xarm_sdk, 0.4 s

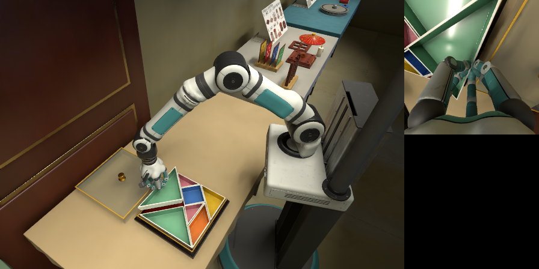R 588 162 866, -13 5 -99, 58 -80 -12, 3, tips 0 -12 145, 8 -2 147, 5 7 147, -4 7 146, -11 -5 145. Base. Camera 285 783 1805, 14 -71 -69, -98 -21 2
arm.set_servo_cartesian([588.2, 162.2, 866.4, -173.3, 4.5, 36.4])
arm.set_gripper_position(18)
arm.move_thumb(0.0, -12.4, 144.7)
arm.move_index(8.3, -1.9, 147.3)
arm.move_middle(5.2, 7.0, 146.6)
arm.move_ring(-4.3, 6.9, 146.4)
arm.move_little(-10.5, -4.9, 145.2)
base.move(0.0, 0.0, 0.0)

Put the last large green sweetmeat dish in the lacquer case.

arm.set_servo_cartesian([586.9, 161.7, 860.4, -173.8, 6.0, 35.9])
arm.set_gripper_position(128)
arm.move_thumb(1.0, 8.3, 129.8)
arm.move_index(-25.7, 8.6, 116.5)
arm.move_middle(-14.8, -21.1, 117.6)
arm.move_ring(15.3, -20.5, 117.5)
arm.move_little(15.6, 12.7, 121.2)
base.move(0.0, -0.2, 0.0)
